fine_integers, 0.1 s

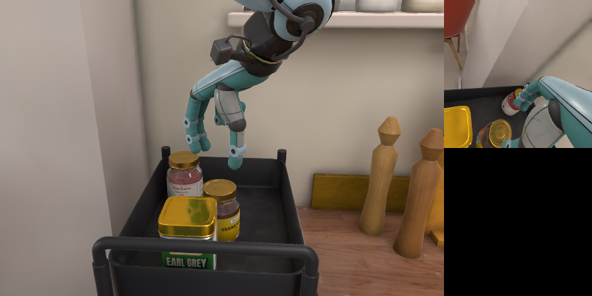R 371 -677 845, 0 0 -100, 99 13 0, 67, tips 18 13 148, 28 98 149, 7 98 149, -12 48 79, -25 46 71. Camera -78 -390 1069, 77 -51 -38, -55 -83 0
37143,-67722,84543,20697,23575,-22,6712,1793,1344,14811,2803,9846,14910,706,9825,14889,-1175,4786,7871,-2545,4646,7114

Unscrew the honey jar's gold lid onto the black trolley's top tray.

37099,-67764,84510,20701,23573,4,6740,1819,1357,14820,2800,9867,14910,702,9838,14888,-1183,4853,7874,-2514,4651,7125
